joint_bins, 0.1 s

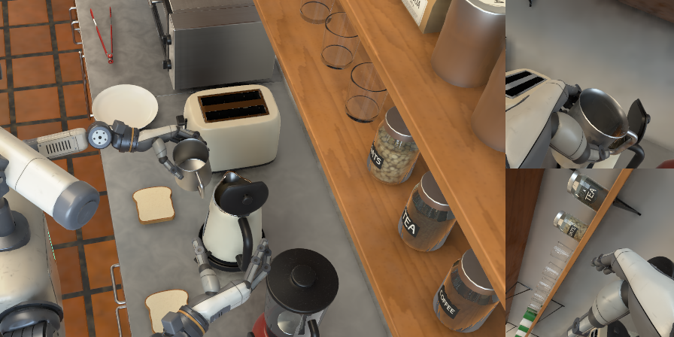R joints 12 33 1 144 49 -44 101, 408 -73 544, 26 95 18, 96 -27 3, 96, tips 15 -12 123, 21 106 124, 4 106 125, -13 107 122, -28 104 102. L joints -34 42 31 116 87 -23 24, 426 326 298, 60 -66 -45, -79 -57 -23, 74, tips 16 -3 124, 20 -91 125, 3 -92 125, -13 -92 121, -28 -87 109. Torso joints 789. Camera 186 -705 1569, 23 60 -77, 96 -26 9

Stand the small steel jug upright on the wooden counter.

128 128 128 128 128 128 128 255 128 128 128 128 128 128 128 128 128 128 128 128 128 128 128 122 118 129 126 141 120 111 156 128 128 128 128 128 128 128 128 128 128 128 128 128 128 128 128
